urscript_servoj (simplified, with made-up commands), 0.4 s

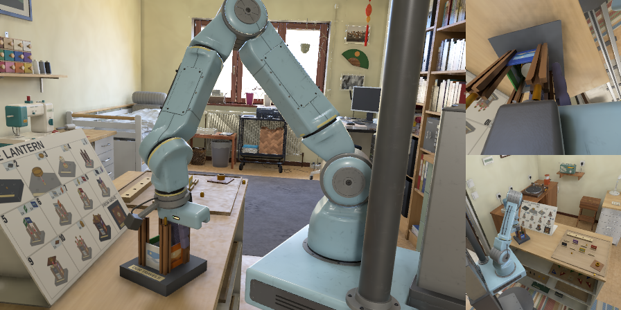R joints -21 34 36 127 -54 49 165, 319 263 82, 0 -20 -98, -100 -2 0, 13. Torso joints 564. Base. Camera -179 821 413, 54 -82 -19, -83 -56 4
servoj([-0.3633, 0.5936, 0.6323, 2.2192, -0.9432, 0.8521, 2.8794])
rq_move(209)
set_torso([0.564])
set_base([0.000, 0.000, 0.0000])

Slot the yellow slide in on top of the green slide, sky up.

servoj([-0.3449, 0.5631, 0.6536, 2.2114, -0.9138, 0.8854, 2.8325])
set_base([0.000, 0.000, 0.0001])
